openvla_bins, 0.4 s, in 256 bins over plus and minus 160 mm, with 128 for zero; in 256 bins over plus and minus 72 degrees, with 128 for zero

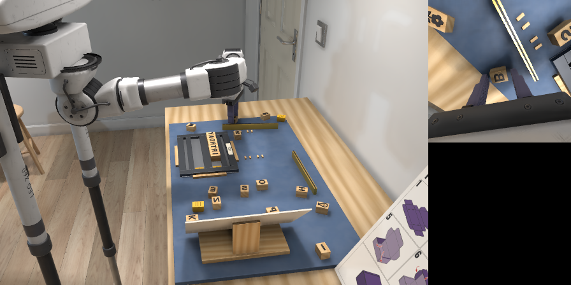R 70 -95 1437, 3 86 50, -34 48 -81, 43. Base. Camera 677, -3 -86 -50

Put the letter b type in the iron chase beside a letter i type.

128 128 128 128 127 128 56 128 128 128
